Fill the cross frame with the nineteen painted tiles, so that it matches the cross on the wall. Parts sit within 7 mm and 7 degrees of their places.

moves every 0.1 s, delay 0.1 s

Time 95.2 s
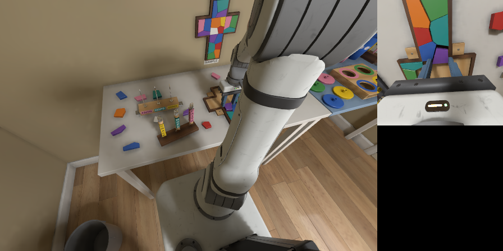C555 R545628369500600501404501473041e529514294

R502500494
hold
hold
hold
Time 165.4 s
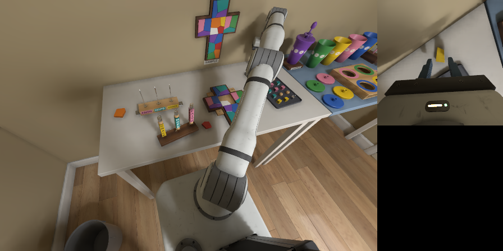C555 R599627453503599512598499480040e561572360

R500509500
R500504500
hold
R500500500500500500479
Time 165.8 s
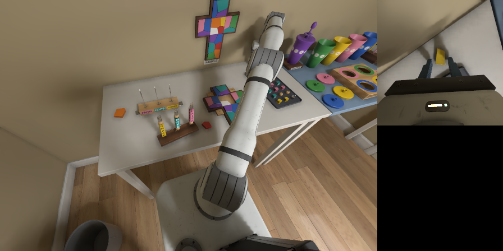C555 R599631453503599512598499480040e561572360

hold
hold
hold
hold
hold
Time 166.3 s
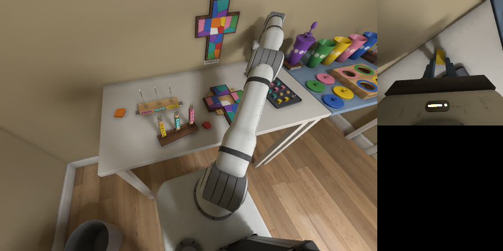C555 R599631453503599512598499480025e561572360

hold
R500500500500500500493
hold
hold
R500500499500500500504
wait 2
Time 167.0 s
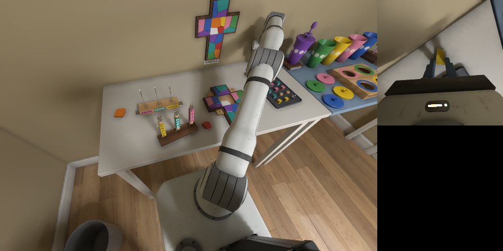C555 R599631453503599512598499480025e561572360

hold
R500494500500501500500
R499488498500505500500
R492482489500515500500
R484478478500526500500
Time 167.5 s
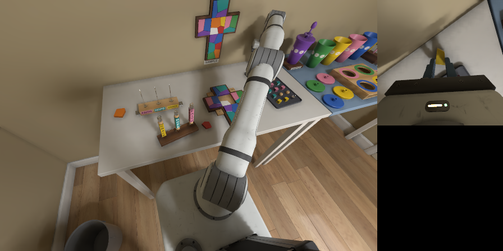C555 R599628452504599512597499477025e561571359

R477480468500535500500
R473487462500539501500
R470493460500540501500
R469495458499541500500
